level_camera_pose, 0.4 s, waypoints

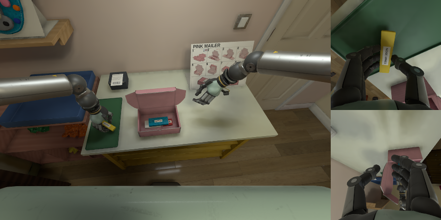R 180 557 472, -54 83 10, -4 9 -100, 26, tips 0 -23 145, 23 21 147, 0 21 147, -23 21 147. L -332 664 360, 1 100 1, 48 -1 88, 23, tips 0 21 145, 23 -20 147, 0 -20 146, -23 -21 146. Base. Head 0 55. Camera 713, 0 82 57, 100 0 0
R545639368446583510496509400026t500500500i500500500m500500500r500500500 L417666340501600501548499588023t500500500i500500500m500500500r500500500 B500500500 E500500

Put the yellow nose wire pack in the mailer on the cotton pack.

R545639368446583510496509400027t500499500m500500499r500500499 L423648339501600502535498594008t500492497i500504499m500503499r500504499 E499500
